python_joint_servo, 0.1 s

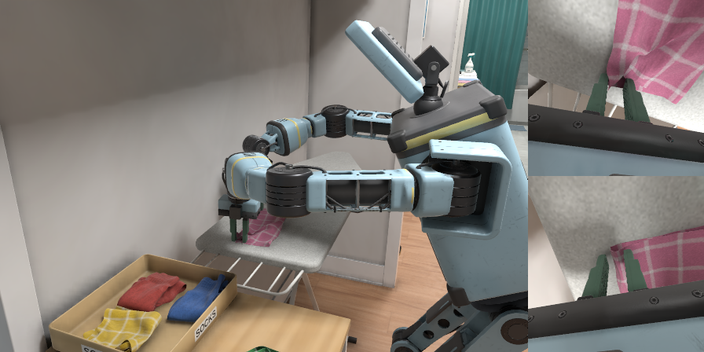R joints 118 18 -104 67 -82 79 -44, 610 -118 895, 0 0 -100, -100 -5 0, 22. L joints 115 23 -98 78 91 -81 -30, 583 118 897, 3 -1 -100, -100 -8 -2, 22. Torso joints 419. Base. Camera 179 1155 1466, 29 -90 -33, -95 -30 -1
right.servo_j([2.057, 0.307, -1.813, 1.169, -1.440, 1.373, -0.774])
right.gripper.move(0.022)
left.servo_j([2.014, 0.395, -1.716, 1.357, 1.588, -1.406, -0.530])
left.gripper.move(0.022)
torso.move(0.419)
base.move(0.000, 0.000, 0.000)

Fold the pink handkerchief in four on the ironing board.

right.servo_j([2.054, 0.294, -1.810, 1.134, -1.447, 1.363, -0.794])
left.servo_j([2.026, 0.376, -1.734, 1.311, 1.592, -1.389, -0.558])
